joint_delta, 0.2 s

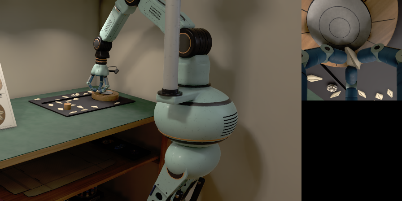R joints 6 53 85 5 37 -133, 567 -50 48, 1 4 -100, -55 84 3, 18, tips 0 -16 132, 16 8 132, -15 8 133. Torso joints 314. Base. Camera -804 1252 518, 60 -76 -25, -77 -63 9

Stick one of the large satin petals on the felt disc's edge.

R500503499500498499485t500501499i497499498m503499498 B500500500
